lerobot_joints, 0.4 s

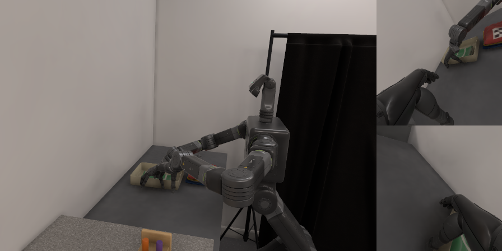R joints 59 24 -74 86 30 -59 48, 563 -40 32, 7 2 -100, 95 31 7, 96, tips 15 -12 123, 21 106 124, 4 106 125, -13 107 122, -27 101 104. L joints 88 74 -92 124 79 -37 9, 428 203 193, 15 -15 -98, -69 69 -21, 96, tips 15 12 123, 21 -105 124, 4 -106 125, -12 -106 122, -28 -104 102. Torso joints 315. Base. Camera 178 1270 760, 15 -96 -26, -98 -17 6
{"right_j1.pos": 58.6, "right_j2.pos": 23.8, "right_j3.pos": -73.7, "right_j4.pos": 86.0, "right_j5.pos": 30.3, "right_j6.pos": -59.3, "right_j7.pos": 48.3, "right_grip.pos": 100, "right_thumb_x.pos": 15.4, "right_thumb_y.pos": -12.3, "right_thumb_z.pos": 123.0, "right_index_x.pos": 21.4, "right_index_y.pos": 106.3, "right_index_z.pos": 124.0, "right_middle_x.pos": 4.0, "right_middle_y.pos": 106.0, "right_middle_z.pos": 124.9, "right_ring_x.pos": -12.7, "right_ring_y.pos": 106.9, "right_ring_z.pos": 121.8, "right_little_x.pos": -27.4, "right_little_y.pos": 101.1, "right_little_z.pos": 104.0, "left_j1.pos": 87.7, "left_j2.pos": 73.6, "left_j3.pos": -92.1, "left_j4.pos": 123.7, "left_j5.pos": 79.3, "left_j6.pos": -37.2, "left_j7.pos": 8.6, "left_grip.pos": 100, "left_thumb_x.pos": 15.1, "left_thumb_y.pos": 12.4, "left_thumb_z.pos": 122.9, "left_index_x.pos": 21.4, "left_index_y.pos": -105.4, "left_index_z.pos": 124.3, "left_middle_x.pos": 3.8, "left_middle_y.pos": -106.3, "left_middle_z.pos": 125.4, "left_ring_x.pos": -12.2, "left_ring_y.pos": -106.2, "left_ring_z.pos": 122.0, "left_little_x.pos": -28.5, "left_little_y.pos": -104.3, "left_little_z.pos": 102.3, "t1.pos": 314.9, "forward.pos": 0.0, "left.pos": 0.0, "turn_left.pos": 0.0}

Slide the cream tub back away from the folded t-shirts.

{"right_j1.pos": 58.1, "right_j2.pos": 27.2, "right_j3.pos": -73.0, "right_j4.pos": 87.6, "right_j5.pos": 31.7, "right_j6.pos": -58.1, "right_j7.pos": 46.8, "right_grip.pos": 100, "right_thumb_x.pos": 15.5, "right_thumb_y.pos": -12.3, "right_thumb_z.pos": 123.1, "right_index_x.pos": 21.4, "right_index_y.pos": 106.3, "right_index_z.pos": 124.2, "right_middle_x.pos": 4.2, "right_middle_y.pos": 105.4, "right_middle_z.pos": 124.8, "right_ring_x.pos": -12.6, "right_ring_y.pos": 106.1, "right_ring_z.pos": 121.9, "right_little_x.pos": -28.0, "right_little_y.pos": 103.8, "right_little_z.pos": 102.3, "left_j1.pos": 87.7, "left_j2.pos": 73.6, "left_j3.pos": -92.0, "left_j4.pos": 123.7, "left_j5.pos": 79.3, "left_j6.pos": -37.3, "left_j7.pos": 8.6, "left_grip.pos": 100, "left_thumb_x.pos": 15.2, "left_thumb_y.pos": 11.8, "left_thumb_z.pos": 122.6, "left_index_x.pos": 21.4, "left_index_y.pos": -105.4, "left_index_z.pos": 124.4, "left_middle_x.pos": 3.9, "left_middle_y.pos": -105.9, "left_middle_z.pos": 125.3, "left_ring_x.pos": -12.2, "left_ring_y.pos": -106.4, "left_ring_z.pos": 121.9, "left_little_x.pos": -28.5, "left_little_y.pos": -104.4, "left_little_z.pos": 102.4, "t1.pos": 314.9, "forward.pos": 0.0, "left.pos": 0.0, "turn_left.pos": 0.0}
